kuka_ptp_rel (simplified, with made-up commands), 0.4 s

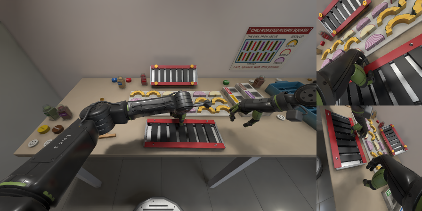R joints 46 85 -42 108 104 -62 -26, 420 -363 110, -2 1 -100, 71 70 -1, 35, tips 15 21 125, 24 72 125, 6 72 125, -10 41 66, -22 39 59. L joints 75 0 -84 83 47 -87 83, 483 -118 24, -16 -6 -98, -99 0 16, 11, tips 18 -28 107, 18 -64 108, 6 -45 62, -10 -43 56, -22 -42 50. Torso joints 419. Base. Head 0 44. Camera 105 -3 512, 72 0 -70, 0 -100 0

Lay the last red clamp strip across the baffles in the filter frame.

R: GRIP(35.2)
L: PTP_REL {A1 1.70, A2 -0.09, A3 1.69, A4 0.67, A5 1.48, A6 -2.04, A7 -0.53}
L: GRIP(22.4)
L: SET_thumb({thumb_x -1.2, thumb_y 6.1, thumb_z -0.7})
L: SET_index({index_x -1.2, index_y -7.5, index_z -0.9})
L: SET_middle({middle_x 0.0, middle_y 1.0, middle_z 6.1})
L: SET_ring({ring_x 0.1, ring_y 2.2, ring_z 4.1})
L: SET_little({little_x 0.4, little_y 1.6, little_z 4.7})
